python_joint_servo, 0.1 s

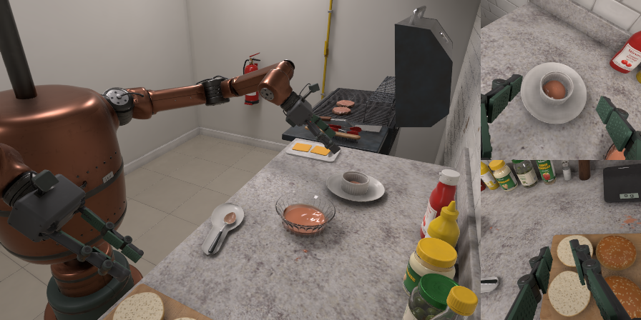R joints 59 72 -26 125 -114 76 44, 589 -185 1116, 73 24 -64, 31 -95 0, 31. L joints 55 77 -27 85 -125 72 39, 745 524 1093, 69 28 -67, 37 -93 0, 114. Torso joints 366. Camera 976 -408 1506, -48 75 -46, 85 52 -3
right.servo_j([1.031, 1.264, -0.462, 2.174, -1.993, 1.328, 0.763])
right.gripper.move(0.031)
left.servo_j([0.955, 1.342, -0.470, 1.480, -2.184, 1.249, 0.682])
left.gripper.move(0.114)
torso.move(0.366)

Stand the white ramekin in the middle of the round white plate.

finish()
